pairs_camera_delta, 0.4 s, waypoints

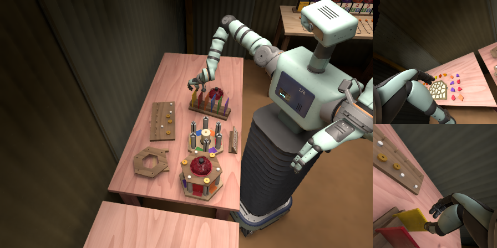R 49 -221 1486, 11 44 89, -91 -31 26, 18, tips 13 24 105, 20 55 105, 6 55 105. L 285 76 528, 3 66 75, 90 -35 27, 81, tips 13 10 103, 18 -89 104, 3 -90 105. Base. Camera 1987, -3 -65 -76

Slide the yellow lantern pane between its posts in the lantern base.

R: position x=+0 y=+9 z=+10 rotation rx=-0.1 ry=+0.1 rz=-0.1 grip=+1 thumb thumb_x=+0 thumb_y=+0 thumb_z=+0 index index_x=+0 index_y=+0 index_z=+0 middle middle_x=+0 middle_y=+0 middle_z=+0 | L: position x=+1 y=+0 z=+0 | base forward=+0 left=+0 turn_left=+0.0
